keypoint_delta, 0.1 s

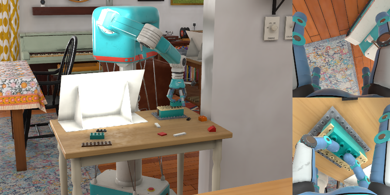R 160 514 2070, -1 100 -1, -94 -1 -35, 15, tips 0 -14 111, 83 0 119, 0 15 111, -80 0 119. L -78 863 2734, 5 100 -6, 78 -8 -62, 126, tips 0 73 123, 73 0 123, 0 -73 123, -73 0 123. Base. Camera 1339, 0 23 97, 100 0 0

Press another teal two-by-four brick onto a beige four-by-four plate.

R501503509489500494516501506t500504497i504500496m500493496r500500500 L500500500500500500500500500 B500500500
